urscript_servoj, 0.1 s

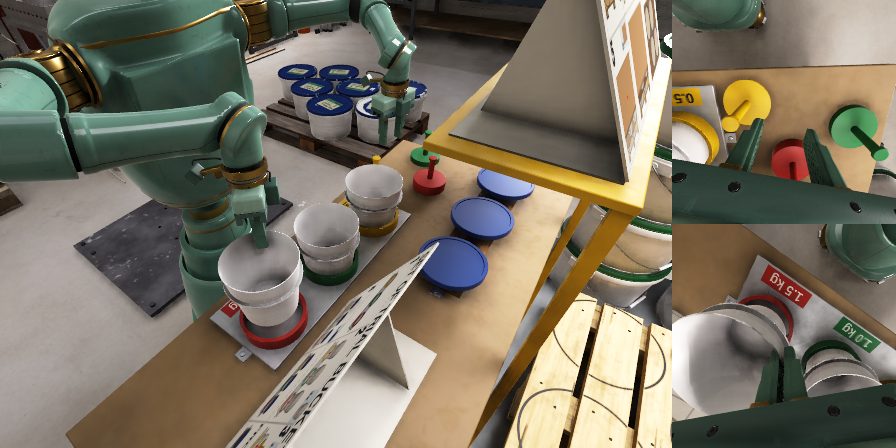R joints 108 36 -105 109 119 -98 57, 469 -159 987, 8 -8 -99, -71 69 -12, 3. L joints 101 68 -104 111 117 -96 58, 436 345 946, -1 0 -100, 25 97 0, 46. Torso joints 325. Base. Camera 856 -422 1432, -46 57 -68, 80 60 -4
servoj([1.8899, 0.6228, -1.8402, 1.9000, 2.0817, -1.7092, 0.9867]) # right
rq_move(248) # right
servoj([1.7651, 1.1800, -1.8117, 1.9442, 2.0348, -1.6765, 1.0198]) # left
rq_move(148) # left
set_torso([0.325])
set_base([0.000, 0.000, 0.0000])

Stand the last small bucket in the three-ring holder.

servoj([1.8643, 0.6210, -1.8479, 1.9005, 2.0432, -1.6946, 0.9896]) # right
rq_move(255) # right
set_base([0.000, 0.000, -0.0002])
